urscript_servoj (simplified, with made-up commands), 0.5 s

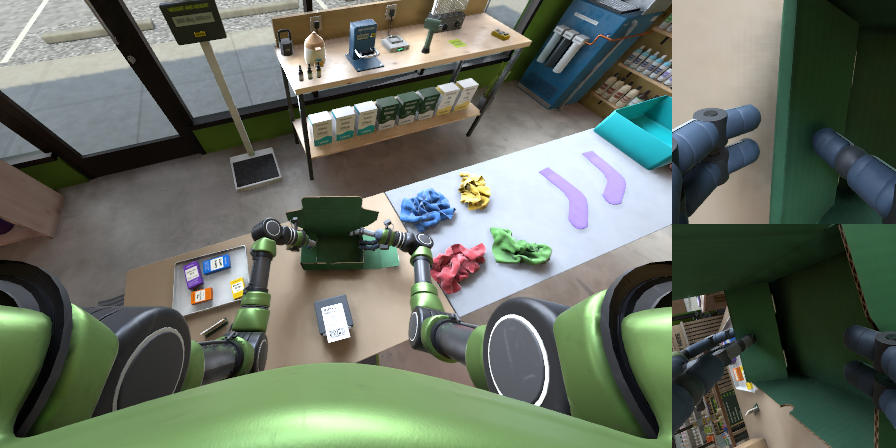R joints 13 5 64 99 -94 69, 497 -85 912, 20 84 -50, -10 -49 -86, 72, tips 0 -46 145, 12 43 147, -12 44 147. L joints 0 -3 96 44 -83 84, 481 137 874, 20 -6 -98, 0 -100 6, 31, tips 0 26 145, 12 -22 146, -12 -22 147. Torso joints 746. Base. Head 0 60. Camera 94 0 1735, 50 0 -87, 0 -100 0
right: servoj([0.2343, 0.0864, 1.1235, 1.7283, -1.6420, 1.2027])
right: rq_move(109)
right: set_thumb([0.000, -0.046, 0.145])
right: set_index([0.012, 0.043, 0.147])
right: set_middle([-0.012, 0.044, 0.147])
left: servoj([0.0011, -0.0593, 1.6690, 0.7688, -1.4503, 1.4694])
left: rq_move(192)
left: set_thumb([0.000, 0.026, 0.145])
left: set_index([0.012, -0.022, 0.146])
left: set_middle([-0.012, -0.022, 0.147])
set_torso([0.746])
set_base([0.000, 0.000, 0.0000])
set_head([0.0016, 1.0508])

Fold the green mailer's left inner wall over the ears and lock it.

right: servoj([0.2307, 0.1069, 1.0500, 1.7447, -1.6540, 1.1699])
right: rq_move(65)
right: set_index([0.012, 0.078, 0.140])
right: set_middle([-0.012, 0.053, 0.146])
left: servoj([0.0864, -0.0504, 1.7078, 0.8117, -1.5518, 1.4465])
left: rq_move(196)
left: set_thumb([0.000, 0.024, 0.145])
left: set_index([0.012, -0.022, 0.147])
left: set_middle([-0.012, -0.021, 0.146])
set_torso([0.745])
